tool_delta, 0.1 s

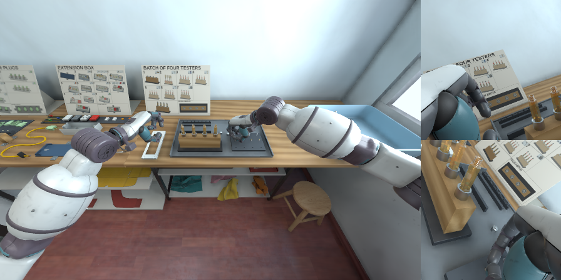R 131 512 520, -1 100 0, -64 -1 77, 0, tips 24 47 134, 28 66 136, 9 55 91. L -218 411 471, 40 80 45, -7 51 -85, 10, tips 24 -36 133, 26 -80 135, 9 -54 92. Base. Head 0 45. Camera 545, 0 71 71, 100 0 0

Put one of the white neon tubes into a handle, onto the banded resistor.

R500500489t500503498i500498499m500499496 L500500500t500500500m499500500 B500500500
